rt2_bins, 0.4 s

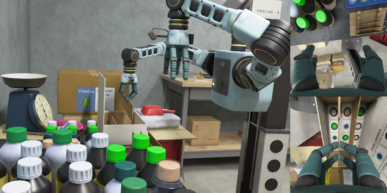R 483 -301 940, 0 -5 -100, 99 15 0, 0, tips 19 -5 130, 19 7 130, -19 7 130, -19 -5 130. L 371 289 1137, 0 0 -100, 0 -100 0, 112, tips 19 66 131, 19 -66 131, -19 -66 131, -19 66 131. Base. Camera 565 1209 1226, -11 -98 -18, -99 10 6

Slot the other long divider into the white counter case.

0 126 129 118 130 123 130 255 128 128 128 128 128 128 128 128 128 128 128 128 128 128 128 128 128 128 0 128 128 128 128 128 128 128 128 128 128 128 128 128 128 128
